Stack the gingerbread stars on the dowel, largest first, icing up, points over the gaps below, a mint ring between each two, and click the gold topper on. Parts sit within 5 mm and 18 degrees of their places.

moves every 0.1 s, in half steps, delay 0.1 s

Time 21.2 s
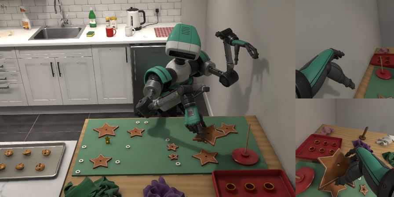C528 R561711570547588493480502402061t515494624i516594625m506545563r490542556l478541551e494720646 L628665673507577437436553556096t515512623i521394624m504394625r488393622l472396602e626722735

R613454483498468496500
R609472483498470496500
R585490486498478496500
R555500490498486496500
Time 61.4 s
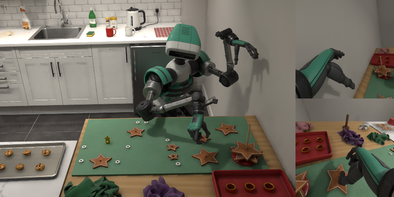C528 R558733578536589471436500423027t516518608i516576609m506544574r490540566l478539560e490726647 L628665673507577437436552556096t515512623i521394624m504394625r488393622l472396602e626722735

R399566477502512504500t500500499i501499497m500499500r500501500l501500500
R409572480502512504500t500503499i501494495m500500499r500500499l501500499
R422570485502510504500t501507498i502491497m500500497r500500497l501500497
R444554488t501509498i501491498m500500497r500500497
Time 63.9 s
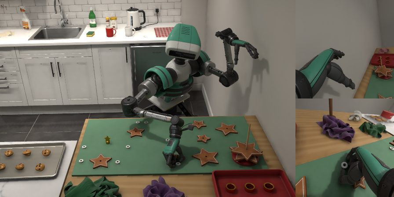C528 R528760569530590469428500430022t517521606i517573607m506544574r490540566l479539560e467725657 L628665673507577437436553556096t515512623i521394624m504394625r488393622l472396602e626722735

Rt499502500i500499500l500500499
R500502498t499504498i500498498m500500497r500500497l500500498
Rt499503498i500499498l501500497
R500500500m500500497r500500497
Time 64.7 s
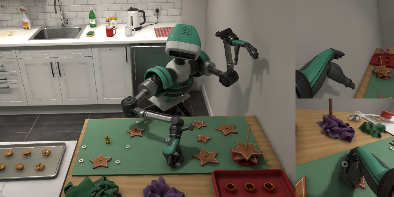C528 R528760569529591470428500430010t517529605i518565607m506544569r490540561l479540555e467725657 L628665673507577437436553556096t515512623i521394624m504394625r488393622l472396602e626722735

Rt500501500i500499500m500500499
R500498500i500498500r499501500
R502484500m500500501
R508468501500498500500t500501500
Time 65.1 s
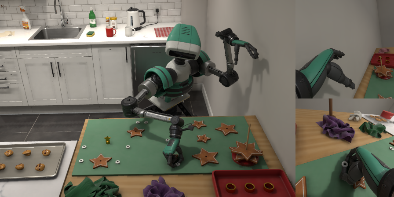C528 R528760569529591470428500430009t517530605i518565607m506544567r490541560l479541554e467725657 L628665673507577437436553556096t515512623i521394624m504394625r488393622l472396602e626722735

R532448502500490500500
R561436505500482500500t500502500i500498500
R585426506500476500500
R599422507500472500500e567502468
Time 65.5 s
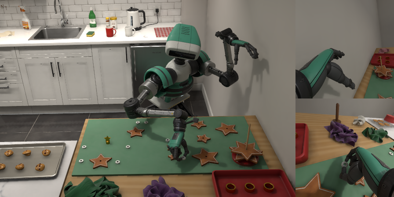C528 R537749570532591472435500424009t517530606i518564607m506544568r490541560l479541554e471726654 L628665673507577437436553556096t515512623i521394624m504394625r488393622l472396602e626722735

R606420508500470500500i500498499
R606420508500470500500
R608420508500470500500
R608418508500470500500
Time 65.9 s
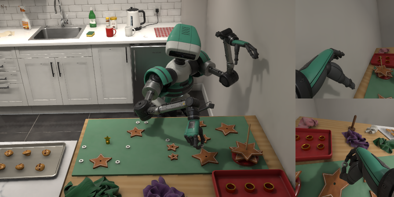C528 R559732571537591481453500412009t517530606i518564607m506544568r490541560l479541554e487726648 L628665673507577437436553556096t515512623i521394624m504394625r488393622l472396602e626722735

R606418508498468498500
R606420508498468498500
R608422508500470498500
R610426509500470500500t501503499
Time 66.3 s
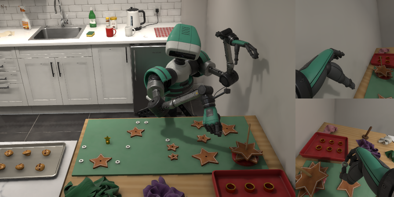C528 R582715573541591490475500403009t517530606i518564607m506544568r490541560l479541554e507719645 L628665673507577437436553556096t515512623i521394624m504394625r488393622l472396602e626722735

R608444510498472500500i501497499m500500499
R604466508498474498500t501504499r500501499l500500499
R579486505498480498500m500501498r500501498
R549498502498488498500i500497499m500501498l500500498
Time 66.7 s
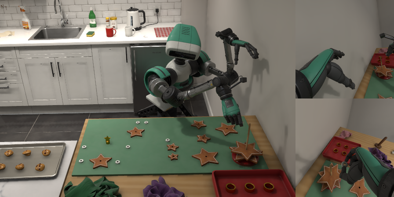C528 R604704576542591498495501400008t518531606i518563607m506544567r490542559l478541554e529707650 L628665673507577437436553556096t515512623i521394624m504394625r488393622l472396602e626722735

R520502500
Rt500502499i500498500
R500500498m500499501r500500501l501500501
Rm500499502
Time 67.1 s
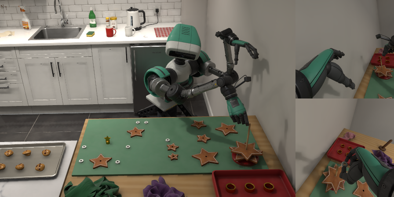C528 R608704576542591499498500400008t518532606i518563608m506545565r490542558l478541552e534704652 L628665673507577437436553556096t515512623i521394624m504394625r488393622l472396602e626722735

Rr500499502l500500502
Ri500498499
hold
hold
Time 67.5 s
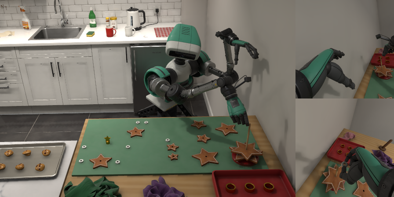C528 R609705576542591499498500400007t518531606i518563608m506544567r490541560l478541554e534704652 L628665673507577437436552556096t515512623i521394624m504394625r488393622l472396602e626722735

hold
R509502505
R519502510
R525504511
R525502511
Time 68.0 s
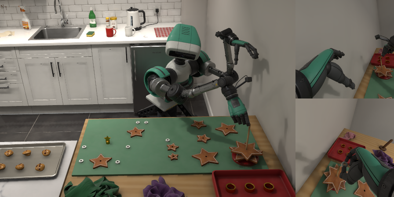C528 R610705577543591499498500400007t518531606i518563608m506544567r490541560l478541554e535704653 L628665673507577437436553556096t515512623i521394624m504394625r488393622l472396602e626722735

R515502508
R504502502
R500508500
R500512500
